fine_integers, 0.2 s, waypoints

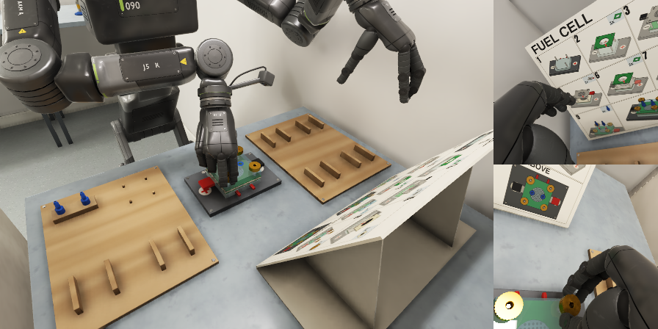R 519 -34 61, 0 2 -100, 88 -47 -1, 17, tips 15 29 124, 25 60 126, 6 61 125, -10 42 57, -21 41 52. L 618 225 235, 0 0 -100, -94 -33 0, 96, tips 15 12 123, 21 -106 124, 4 -106 125, -13 -107 122, -28 -105 102. Base. Camera 889 -249 446, -63 45 -64, 56 83 3
51885,-3433,6119,-26799,-16107,-166,1698,1473,2887,12434,2454,6029,12587,576,6141,12522,-1016,4154,5684,-2150,4088,5186,61813,22477,23460,25627,-18090,22,9600,1510,1200,12308,2141,-10598,12413,386,-10607,12493,-1307,-10706,12159,-2797,-10453,10211,0,0,0

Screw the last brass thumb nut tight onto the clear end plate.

51772,-3281,6013,-30157,-8508,-19,214,1944,4631,11916,2226,5035,12295,558,5307,12173,-1039,4177,5665,-2110,4090,5172,61827,22495,23474,25622,-18091,23,9600,1520,1172,12320,2134,-10597,12425,386,-10611,12488,-1297,-10618,12154,-2821,-10493,10211,10,11,4
